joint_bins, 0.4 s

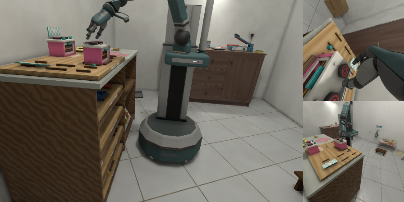R joints 48 20 98 15 -44, 471 -472 957, -12 -49 -86, 97 -24 0, 37, tips 15 11 125, 15 82 125, 6 44 75. Torso joints 489. Base. Camera 1357 -103 1012, -92 -6 -39, -9 99 6

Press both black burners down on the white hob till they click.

128 133 133 119 128 97 128 128 128 128 128 128 128 128 128 128 128 128 128
